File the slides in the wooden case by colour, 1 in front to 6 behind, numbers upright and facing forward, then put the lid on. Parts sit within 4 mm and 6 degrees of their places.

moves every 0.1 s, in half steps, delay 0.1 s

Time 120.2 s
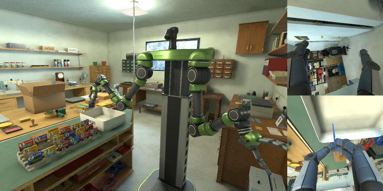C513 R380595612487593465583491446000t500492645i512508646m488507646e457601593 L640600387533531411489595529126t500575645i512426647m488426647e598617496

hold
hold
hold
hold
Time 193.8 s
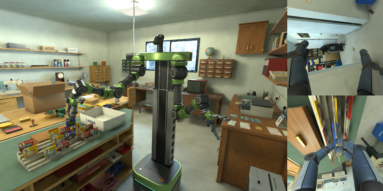C513 R372600506491596472582491444000t500492645i512508646m488507646e440567580 L622600464532531410490595529126t500575645i512426647m488426647e582617574

hold
hold
hold
hold
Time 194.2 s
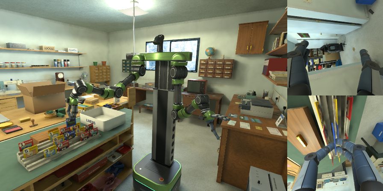C513 R372600506491596472582491444000t500492645i512508646m488507646e440567580 L622600464532531410490595529126t500575645i512426647m488426647e582617574

hold
R501484511
R497474520
R492476554497500501500
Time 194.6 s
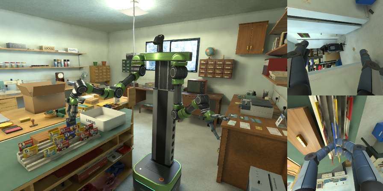C513 R372599507491596472582491444000t500492645i512508646m488507646e440568580 L622600464532531410490595529126t500575645i512426647m488426647e582617574

R488490591
R484502621497500501500
R483504631497500501500
R484506636497500503500
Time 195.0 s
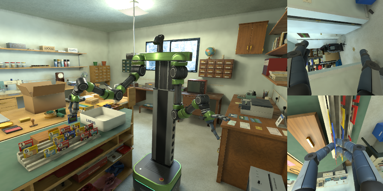C513 R370597522490595471582491444000t500492645i512508646m488507646e440580590 L622600464532531410490595529126t500575645i512426647m488426647e582617574

R488506635
R495506633497500501500
R501504633497500501500
R510504634
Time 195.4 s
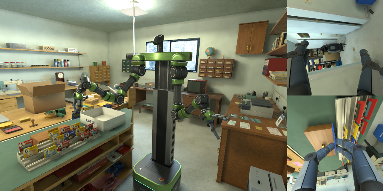C513 R367598545489594469582491444000t500492645i512508646m488507646e441592604 L622600464532531410490595529126t500575645i512426647m488426647e582617574

R516504634499500502500
R521504632499500502500
R525504631497500501500
R528504630497500501500
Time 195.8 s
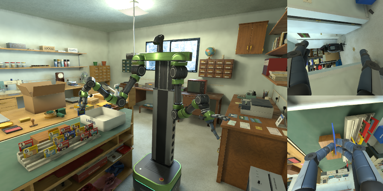C513 R370599568488594468582491444000t500492645i512508646m488507646e446601617 L622600464532531410490595529126t500575645i512426647m488426647e582617574

R530504630497500501500
R534504632
R536504630497500501500
R537504629
